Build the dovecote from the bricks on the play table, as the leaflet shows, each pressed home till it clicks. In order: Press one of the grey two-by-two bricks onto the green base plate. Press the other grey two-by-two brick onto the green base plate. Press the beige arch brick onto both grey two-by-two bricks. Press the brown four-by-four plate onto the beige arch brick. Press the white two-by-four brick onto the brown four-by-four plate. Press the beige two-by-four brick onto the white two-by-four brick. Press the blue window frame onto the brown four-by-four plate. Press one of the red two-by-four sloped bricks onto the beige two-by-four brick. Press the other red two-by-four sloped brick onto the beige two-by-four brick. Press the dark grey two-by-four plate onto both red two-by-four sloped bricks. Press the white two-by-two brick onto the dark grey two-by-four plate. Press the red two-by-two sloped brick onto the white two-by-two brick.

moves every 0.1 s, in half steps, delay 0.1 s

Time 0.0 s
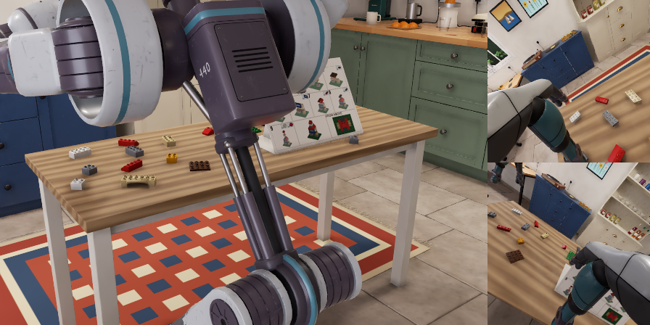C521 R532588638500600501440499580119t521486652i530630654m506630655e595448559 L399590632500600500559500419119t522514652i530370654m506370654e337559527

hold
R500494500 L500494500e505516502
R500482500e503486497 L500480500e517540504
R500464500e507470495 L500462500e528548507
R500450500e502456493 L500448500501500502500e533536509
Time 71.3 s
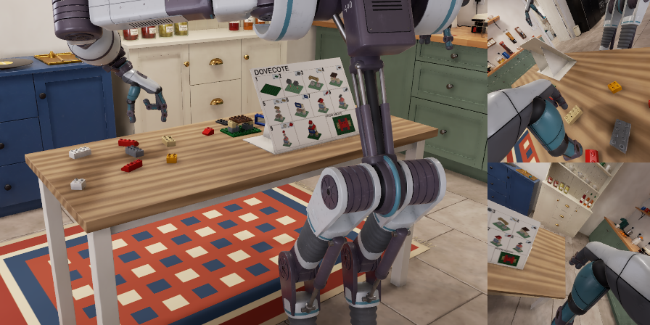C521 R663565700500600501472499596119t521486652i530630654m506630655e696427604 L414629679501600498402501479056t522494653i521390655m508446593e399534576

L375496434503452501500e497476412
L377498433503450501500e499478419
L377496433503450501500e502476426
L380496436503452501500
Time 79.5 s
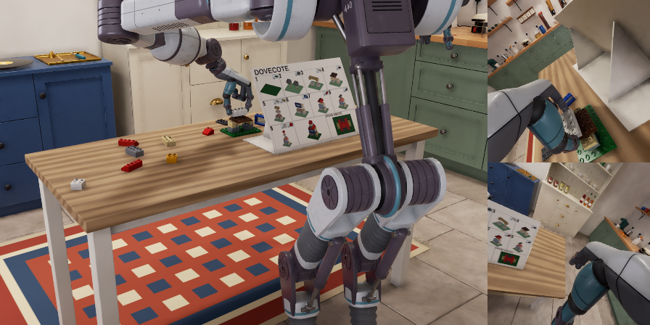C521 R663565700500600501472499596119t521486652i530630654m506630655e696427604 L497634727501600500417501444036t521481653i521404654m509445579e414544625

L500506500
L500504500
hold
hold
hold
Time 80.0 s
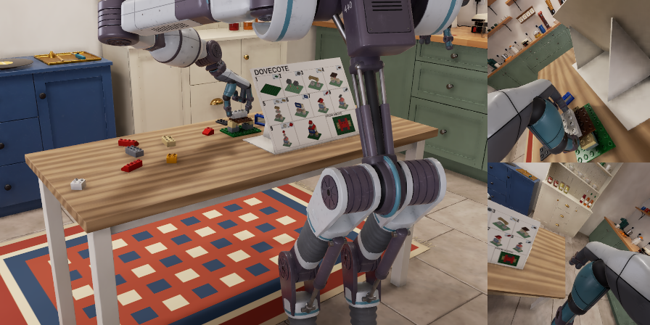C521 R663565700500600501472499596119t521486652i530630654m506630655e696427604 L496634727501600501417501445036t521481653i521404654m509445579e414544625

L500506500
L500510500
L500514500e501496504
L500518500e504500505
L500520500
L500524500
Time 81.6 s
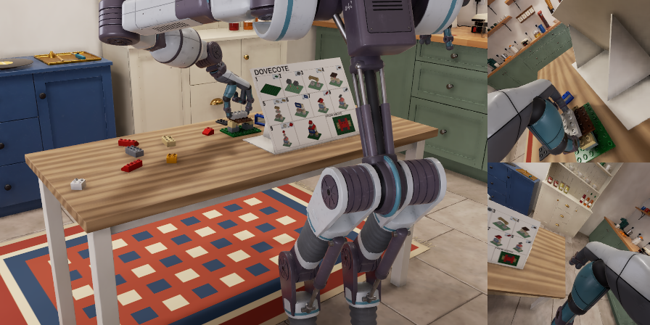C521 R663565700500600501472499596119t521486652i530630654m506630655e696427604 L497636727501600500417501445039t521483653i521403654m509445579e414544626

L500494500i500499500
L500478500t500502500i500498500
L497456499t500506500i499494500m500501504
L486430490t500509500i500490500m500500507e482464481
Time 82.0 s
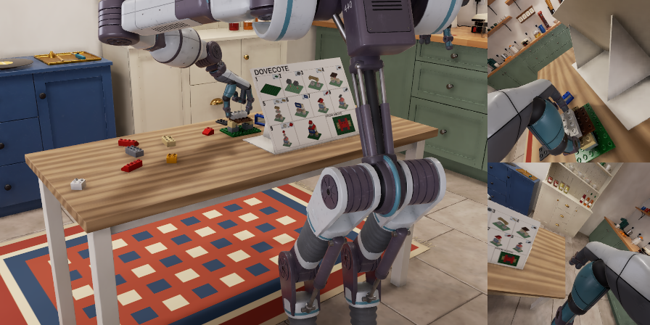C521 R663565700500600501472499596119t521486652i530630654m506630655e696427604 L496631727501600501417501445043t521486653i521400654m509445580e413542625

L466422477t500507500i500492500m500500507e473458463
L434448456500502500500t500503500i500496500m500500508e465470434
L405488435500504500500m500500507e460486410
L388516425499506498500m500500505e462498399
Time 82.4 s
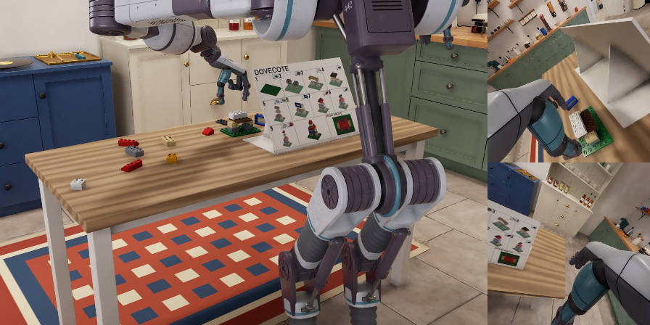C521 R663565700500600501472499596119t521486652i530630654m506630655e696427604 L487621721500600501416501445053t521492653i521392654m509446589e407536612

L386516425e466498399
L387516427497504499500m500500501e473494405
L389518426498504501500e478494408
L389516426500504500500e483492410
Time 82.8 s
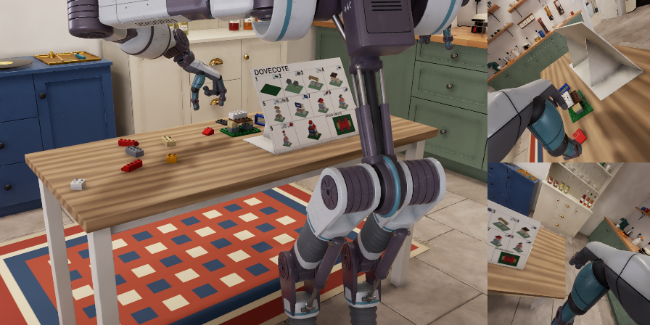C521 R662565700500600501472499596119t521486652i530630654m506630655e696427604 L465624706502600501415502448053t521492653i521392654m509446592e401535592

L391516426500504500500e487492413
L397518430498504501500e490488429
L406522437498504501500
L433534457
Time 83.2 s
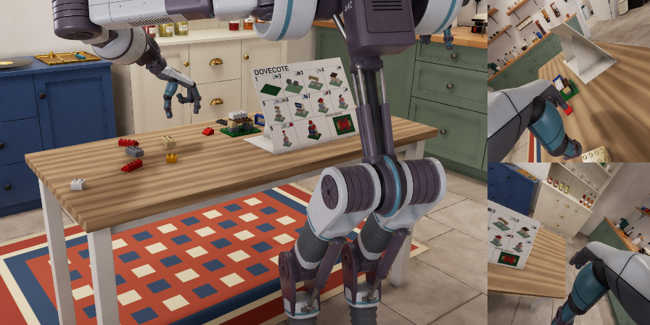C521 R663565700500600501472499596119t521486652i530630654m506630655e696427604 L441628690502600502413502451053t521492653i521392654m509446593e399533577

L460550474498502501500
L484550491
L494538500
L500520500500500500500
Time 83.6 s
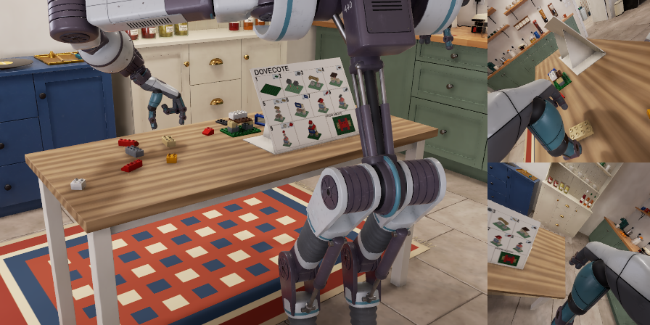C521 R663565700500600501472499596119t521486652i530630654m506630655e696427604 L436636686502600501413502452053t521492653i521392654m509446593e399536576

hold
hold
hold
hold
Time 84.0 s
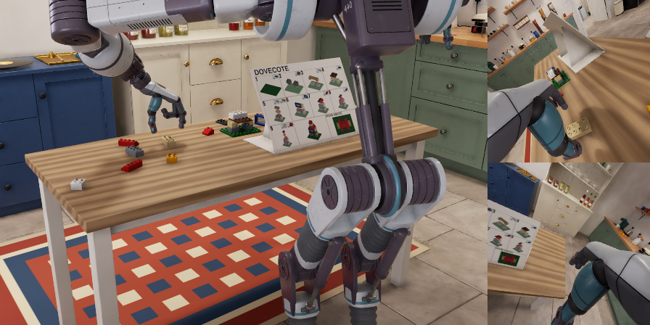C521 R663565700500600501472499596119t521486652i530630654m506630655e696427604 L436638686502600501413502451053t521492653i521392654m509446593e399536576

hold
hold
L500512500500502500500t500496500i500505500
L500526500t500493500i500508500
L502540499500502500500t500490500i500511500
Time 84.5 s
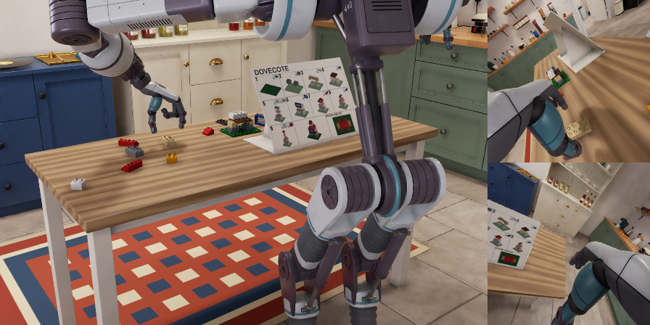C521 R663565700500600501472499596119t521486652i530630654m506630655e696427604 L436639686502600501412502452050t521491653i521395654m509446593e399537577

L500542500500502500500t500489500i500511500
L500536500t501489500i501511500
L498524501t501491500i501505500
L502512499t500498500i500504500
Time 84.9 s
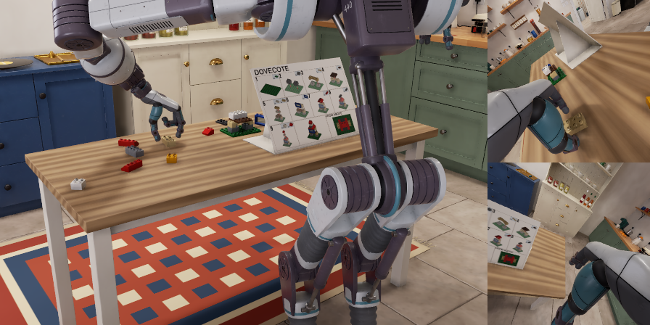C521 R663565700500600501472499596119t521486652i530630654m506630655e696427604 L436647686502600501412502453030t521478653i522408654m509446593e400540579

Lt500498500
Li500502500
Lt501488498i502511498m500500498
Lt500498500i500501500m500500501
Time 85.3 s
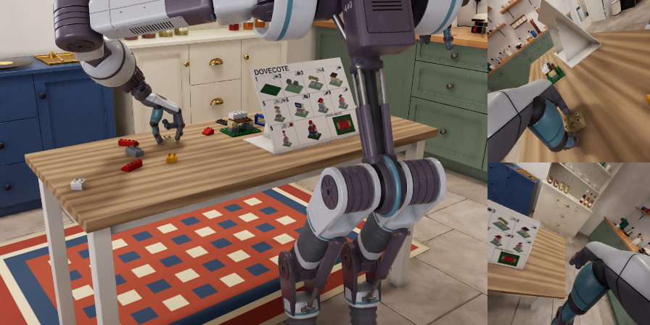C521 R663565700500600501472499596119t521486652i530630654m506630655e696427604 L436648686502600501412502453023t522472653i523413654m509446592e400540579

Lt500498501i500502501m500500501
L500502500t499499501i499500501
Lt500496500i500504500
Lt500494500i501505500
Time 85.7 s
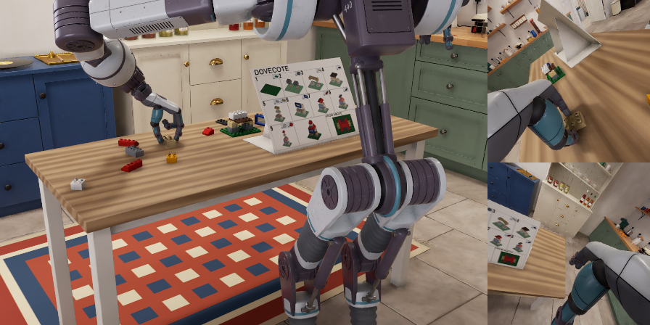C521 R663565700500600501472499596119t521486652i530630654m506630655e696427604 L436648686502600501412502453018t521469653i523415655m509446593e400541579

Lt500495500i501505500
Lt500499500i500501500
Lt501490497i501509497m500500498
Lt501481494i502518494m500501496
Lt502476493i504523493
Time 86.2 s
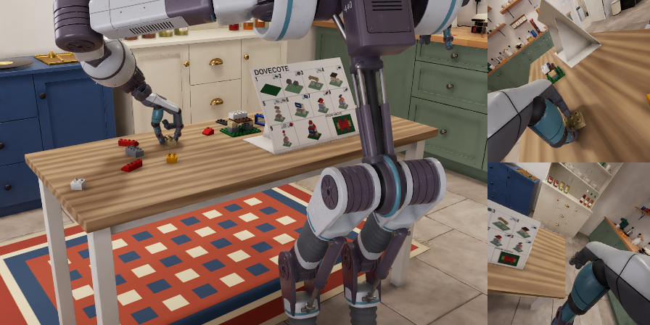C521 R663565700500600501472499596119t521486652i530630654m506630655e696427604 L436648686502600501412502453013t522465653i523418654m509446592e400541579

Lt502477493m500500496
Lm500500496
L500502500m500500496
Lm500500496
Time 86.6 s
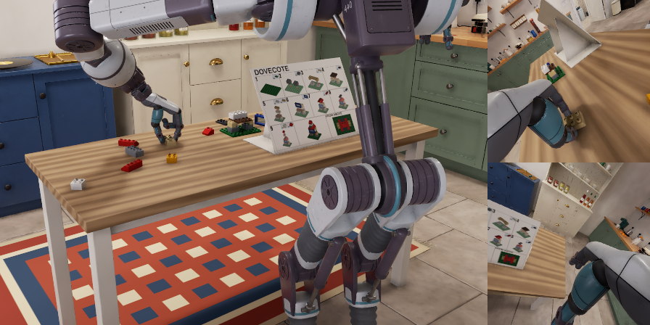C521 R663565700500600501472499596119t521486652i530630654m506630655e696427604 L436648686502600501412502453012t521465653i524419654m509446586e400541579

L500500500
L500488500m500500496e498488501
L500468500
L512448508500508500500t503477493m500499497
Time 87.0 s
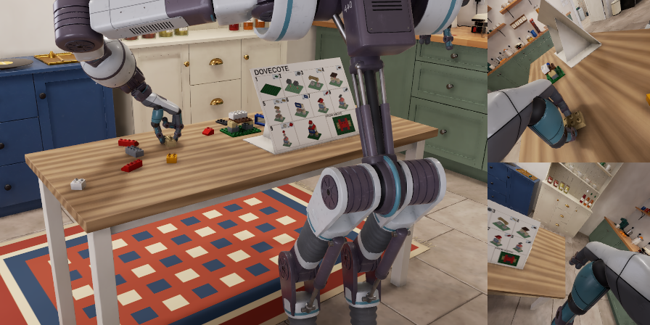C521 R663565700500600501472499596119t521486652i530630654m506630655e696427604 L436647686502600501412502453012t521465653i524419654m509446582e400539579

L534438522500522500500
L558440540500538500500
L576454555500552500500m500499499e513508591
L587470561498558501500e522514616
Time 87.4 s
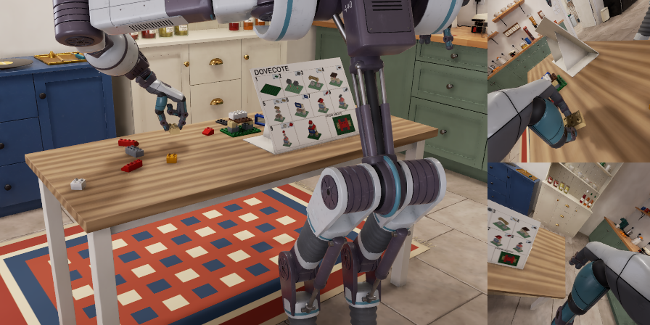C521 R663565700500600501472499596119t521486652i530630654m506630655e696427604 L446634693502600501403502475012t521464653i524419654m509445579e401538588

L590474564498560501500e529514624
L592472562498560501500e538516623
L591472560498560501500e545512626
L591472560500560500500e552506626
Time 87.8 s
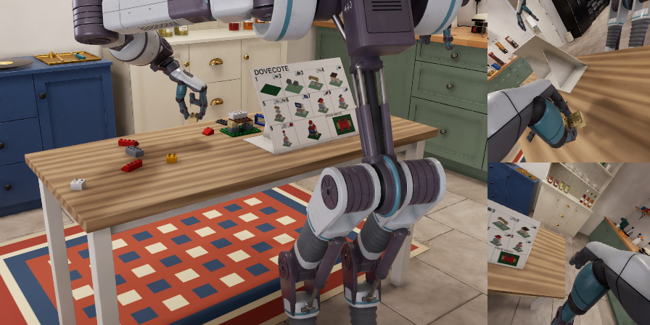C521 R662565700500600501472499596119t521486652i530630654m506630655e696427604 L461629703502600500401502511013t521464653i524419654m509444579e408541612

L591474560498558501500e561504627
L589472561498558501500e568502624
L589472561500558500500e576498623
L586476557500558500500e582496615
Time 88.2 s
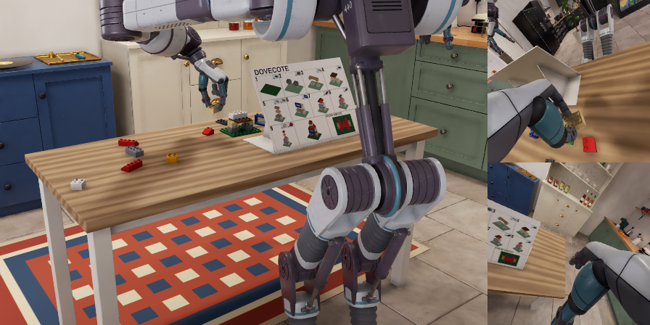C521 R663565700500600501472499596119t521486652i530630654m506630655e696427604 L479624716502600499414502550013t521464653i524419654m509444579e420542637

L582476553500554500500e583494606
L568492545500544500500t504477493
L548522531499530503500
L526538518501518502500
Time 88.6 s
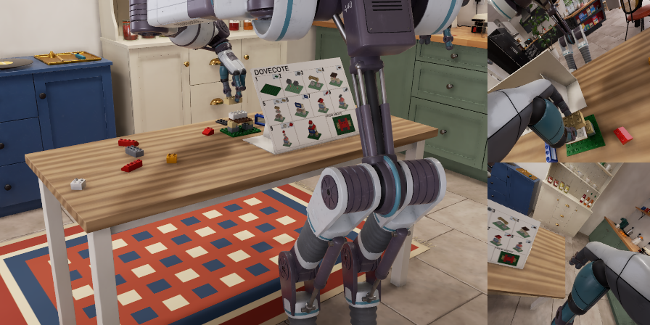C521 R663565700500600501472499596119t521486652i530630654m506630655e696427604 L495622726502600498437503578013t522464653i524419654m509444579e435542655

L509538507
L500526500
L499512498
hold
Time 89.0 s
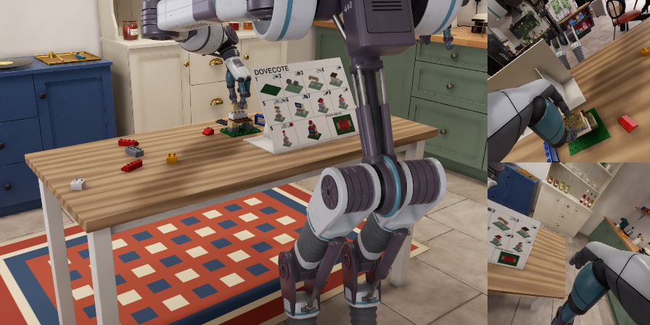C521 R662565700500600501472499596119t521486652i530630654m506630655e696427604 L496628727501600498440502580013t522465653i524419654m509444579e438545656

hold
hold
hold
hold
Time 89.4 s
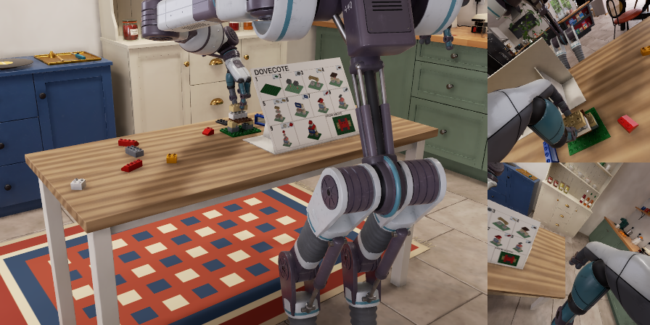C521 R663565700500600501472499596119t521486652i530630654m506630655e696427604 L497628727501600499440502580013t522465653i524419654m509444579e438545656

hold
L499504503
L500508504499498498500
L500510504
L499510503
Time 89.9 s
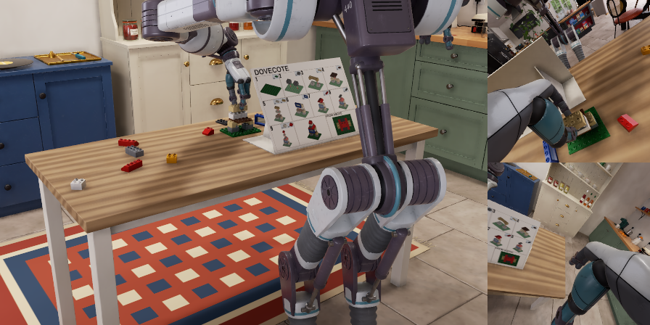C521 R663565700500600501472499596119t521486652i530630654m506630655e696427604 L496629728502600498439503579013t522465653i524419654m509444579e439546656

hold
L499504498
hold
hold
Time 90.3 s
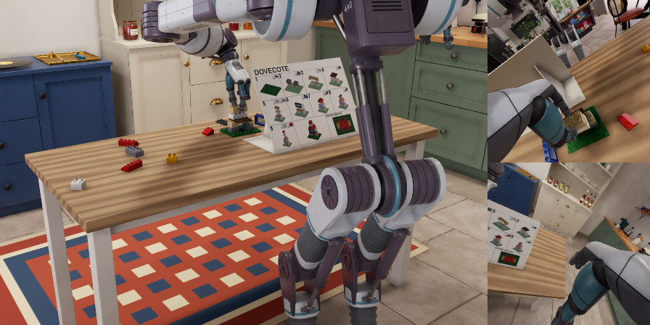C521 R663565700500600501472499596119t521486652i530630654m506630655e696427604 L496629728502600498439503579013t522464653i524419654m509444579e439547656

L500504500
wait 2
L499502498500502500500t505475492i503525492
L501500497i503525491
L501502497t504474491e501492502
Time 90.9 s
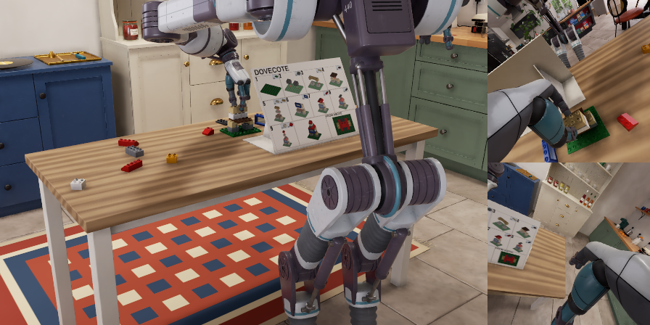C521 R663565700500600501472499596119t521486652i530630654m506630655e696427604 L496630727502600498440503580013t523465653i524419654m509444579e439547656

L500504500e501494504
L501506502
L501510502499500503500
L501514502
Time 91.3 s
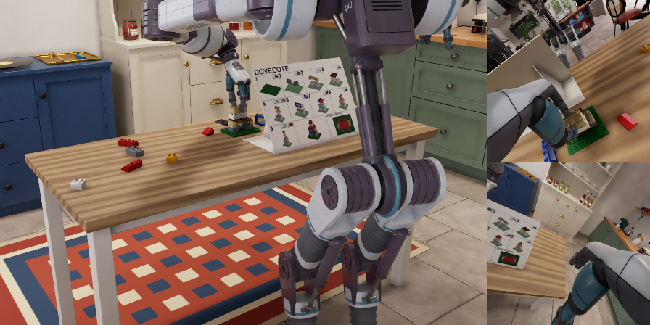C521 R663565700500600501472499596119t521486652i530630654m506630655e696427604 L496630727502600498440503580012t524464653i523419654m509444579e439546657

L501516502
L498520501
L498524501
L498526501t500474492
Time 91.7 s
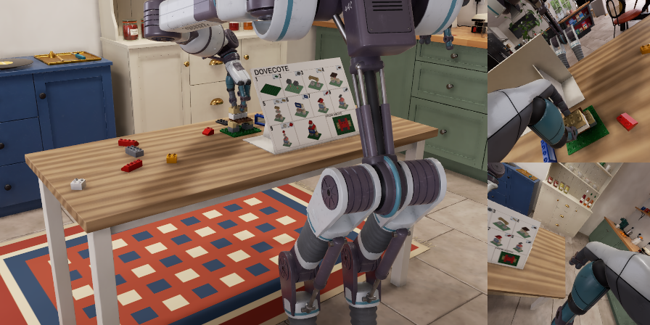C521 R663565700500600501472499596119t521486652i530630654m506630655e696427604 L496630728501600498440502580012t524464652i523419654m509444579e440546657

L498526501
hold
L500524500
hold
hold
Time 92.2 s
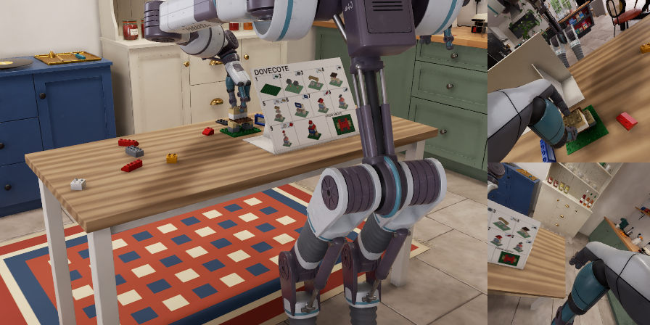C521 R663565700500600501472499596119t521486652i530630654m506630655e696427604 L496631727501600498440502580012t523464652i523419654m509444579e440547657

L498518501t500487497i502513497
L498512501t500499500i500501500
L501506502t500501500i500499500
L501502502
L501496502t500501500i500500499
L500492500i500499500
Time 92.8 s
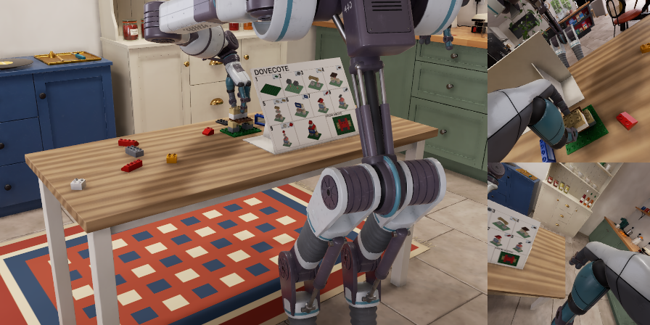C521 R663565700500600501472499596119t521486652i530630654m506630655e696427604 L496631728501600498440502580016t523467653i523416654m509444579e440547657

L500476500t500505500i499496500m500500501
L503458501500498500500t499511500i498490501m500501506e491476499
L512434510500496500500t499514500i499488500m500502509e495466504
L527428522500492500500t499513500i499488500m500502509e508466514
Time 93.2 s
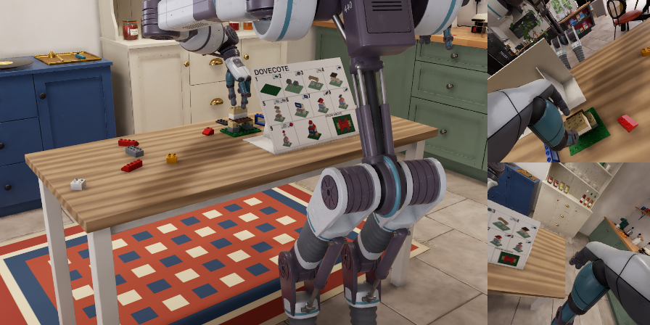C521 R662565700500600501472499596119t521486652i530630654m506630655e696427604 L498621729501600498439502579033t522479653i522405654m509446586e438543657

L558458547500484500500t500511500i500488500m500500507e535486532
L583506563500476500500t500511500i500489500m500499505e561512548
L593538570500472500500t500510500i500489500e573528552
L582542565502474499500i500494500e567528541
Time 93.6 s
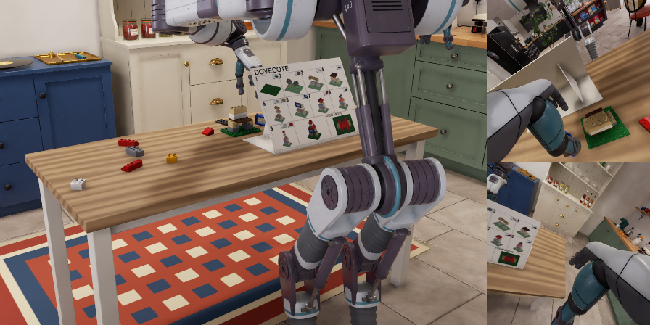C521 R663565700500600501472499596119t521486652i530630654m506630655e696427604 L513622741501600498427502568053t522492653i521391654m509445592e448543665

L556548545502482499500e554528529
L532556522502490499500
L512552508
L503538503
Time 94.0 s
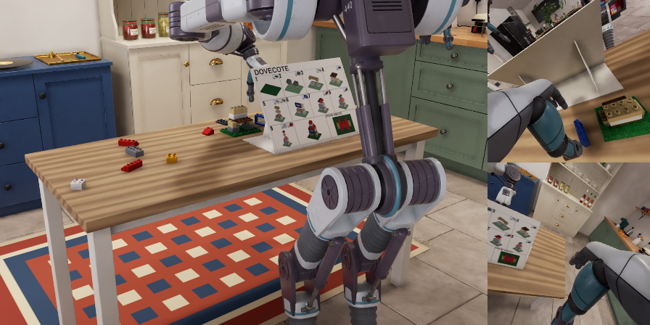C521 R663565700500600501472499596119t521486652i530630654m506630655e696427604 L519630746501600498423502563055t522493653i521390654m509445593e457549670

L501520502
L500510500
hold
hold
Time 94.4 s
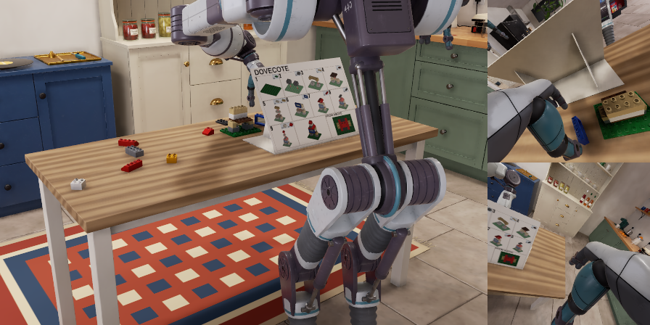C521 R663565700500600501472499596119t521486652i530630654m506630655e696427604 L520633746501600499423502563055t522493653i521390654m509445593e458550670

hold
hold
L500500500
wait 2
L500518500501502502500t500496500i500504500
L500538500t500494500
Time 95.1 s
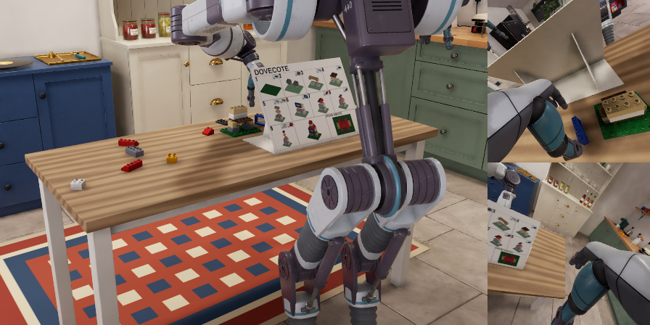C521 R663565700500600501472499596119t521486652i530630654m506630655e696427604 L519634746501600499423501564054t522493653i521391654m509445593e458551670

L501556497500502500500t500485500i501513500m500500497e518522504
L502560499t500499500i500502500m500500501
L500552500m500500501
L500538500
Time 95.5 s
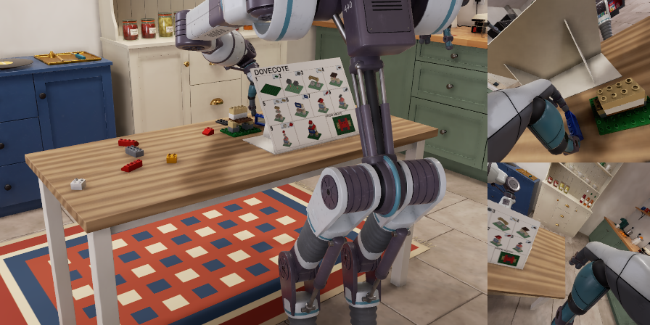C521 R663565700500600501472499596119t521486652i530630654m506630655e696427604 L520645746501600499423502564045t522487653i522397654m509445593e462556670

L500518500
hold
hold
hold
Lt500495500i500504500
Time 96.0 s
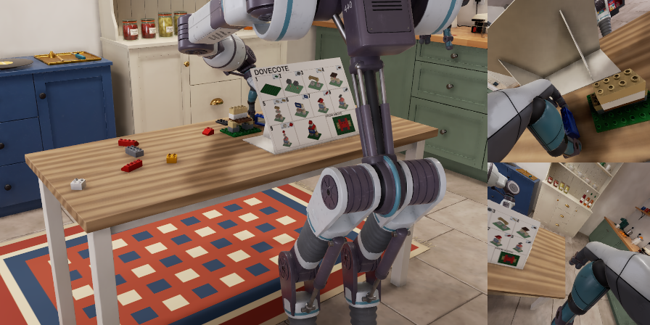C521 R663565700500600501472499596119t521486652i530630654m506630655e696427604 L520647746501600499423501564048t522489653i521395654m509445593e463557670

L500502500t500494500i500506500
L500504500t500494500
Lt500495500i500505500
L500500500t500496500i500505500
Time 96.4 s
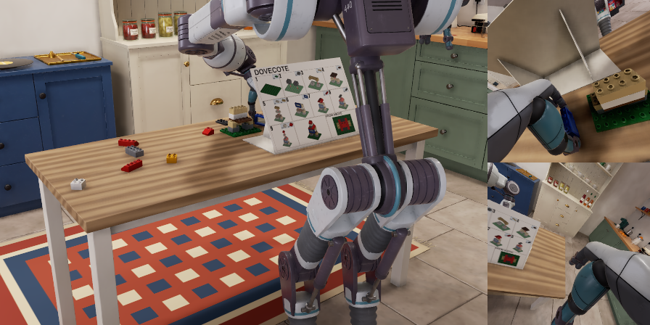C521 R663565700500600501472499596119t521486652i530630654m506630655e696427604 L520648746501600499423501564039t522483653i521401654m509445593e463558670

L500494500t499500500i500501500
L500478500t500489499i501511499m500500498
L500458500t501476497i503523497m500501496
L496428495500494500500t502468494i504531494e463460493
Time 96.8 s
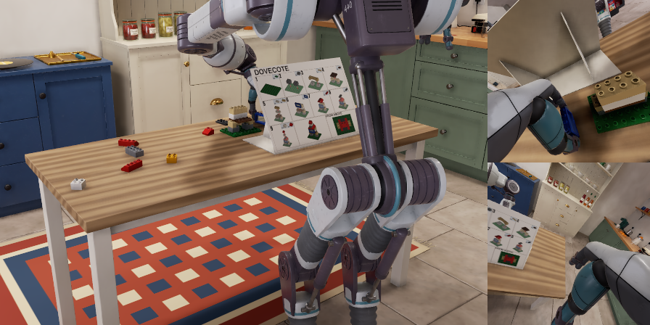C521 R663565700500600501472499596119t521486652i530630654m506630655e696427604 L520644746501600499423501564037t521482653i521403654m509446591e461556670

L491404488500484500500t503469494m500500496e439448480
L483396477500466500500t503466493i504532493m500500496e410446459
L476408464499450498500m500500496e395458437
L471436457499442498500i505532493m500500496e395472424
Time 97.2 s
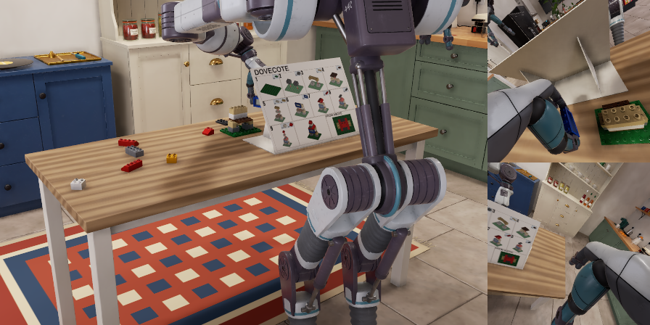C521 R663565700500600501472499596119t521486652i530630654m506630655e696427604 L516623740500600500409500542036t521481653i521404654m509446585e446546662

L470460460499440498500e404480421
L472482459499440498500m500500496e415488421
L472484459499440498500e420484419
L472484459499442498500m500499497e426478417
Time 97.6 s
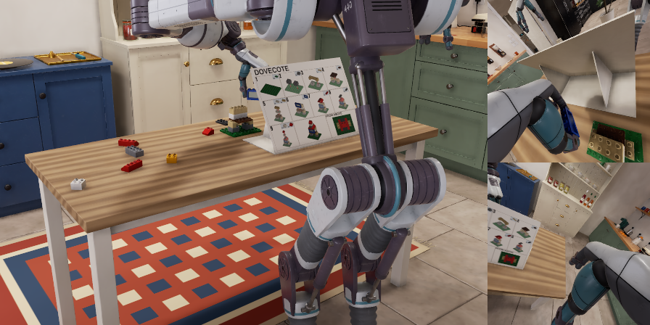C521 R663565700500600501472499596119t521486652i530630654m506630655e696427604 L511619734500600500400500507036t521481653i522404655m509446581e428541647

L471486457499442498500e430472417
L472486459501442497500
L474484459501442497500
L477486462501446497500
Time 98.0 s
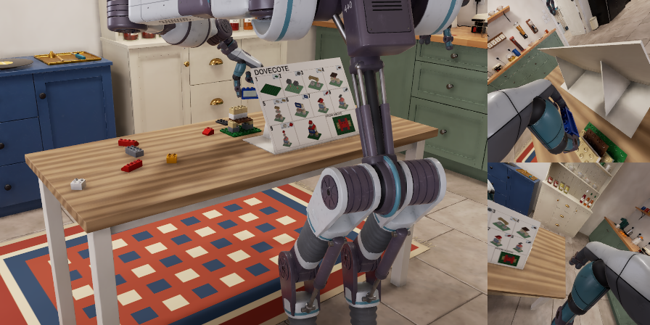C521 R663565700500600501472499596119t521486652i530630654m506630655e696427604 L506616725500600500406500467036t521481653i522404655m509445580e416536631

L478492465499450498500e462468439
L484514474500462500500
L489534483500476500500
L495544491500488500500
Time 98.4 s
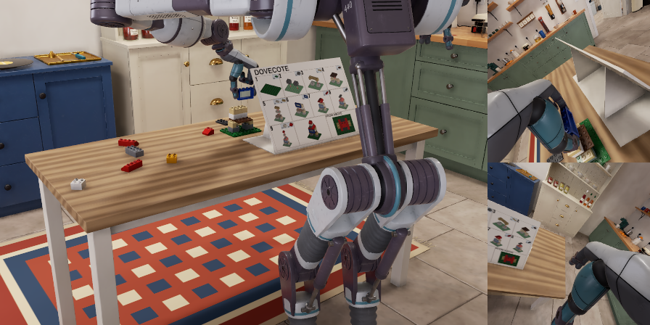C521 R663565700500600501472499596119t521486652i530630654m506630655e696427604 L502619719501600501419501442036t521481653i522404655m509445580e410532622

L497534499
L500520500
hold
L500500500
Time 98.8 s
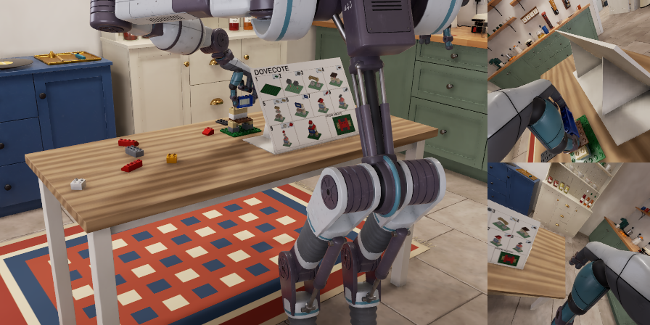C521 R663565700500600501472499596119t521486652i530630654m506630655e696427604 L502623719501600501419501441036t521481653i522404655m509445580e410535622

hold
hold
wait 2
L498510501497498499500
L498524501497496499500
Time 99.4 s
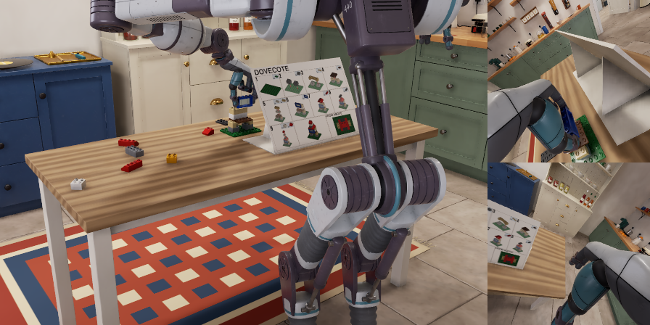C521 R663565700500600501472499596119t521486652i530630654m506630655e696427604 L502623719501600501419501441036t521481653i522404655m509445580e411535622

L498536501
L500542500t504467493m500499499e508514510
L500542500
L500534500
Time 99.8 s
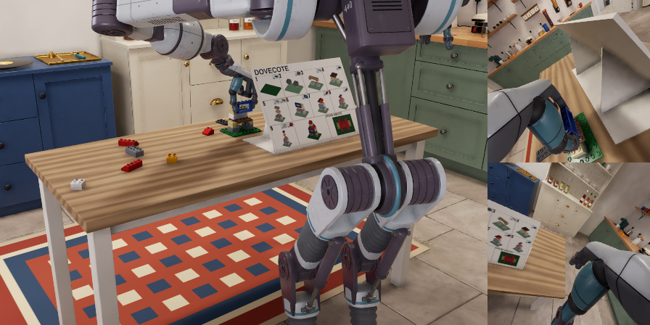C521 R663565700500600501472499596119t521486652i530630654m506630655e696427604 L502631719501600499420501440037t522481653i522404655m509444579e412538623

L500524500
L500512500
L500506500
L500504500
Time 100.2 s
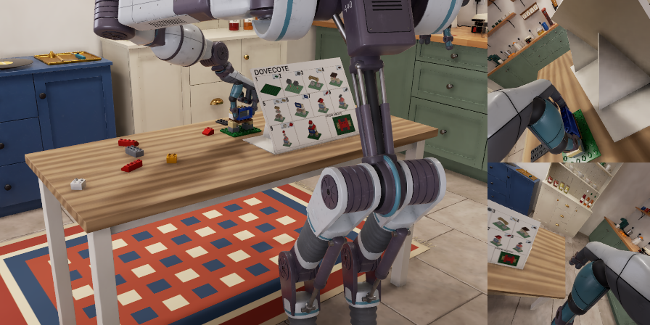C521 R663565700500600501472499596119t521486652i530630654m506630655e696427604 L502634719501600500420501440037t522481653i522404655m509444579e412539624

hold
hold
hold
L501502497
L503502497500502500500
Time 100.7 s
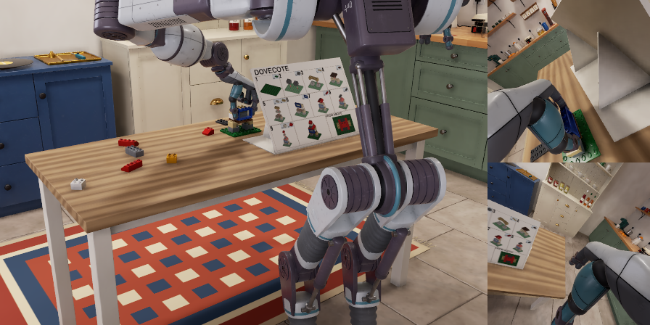C521 R663565700500600501472499596119t521486652i530630654m506630655e696427604 L502634719501600500420501440037t522481653i522404654m509444579e412539623

L501504497
L500504500
L500508500
L500512500
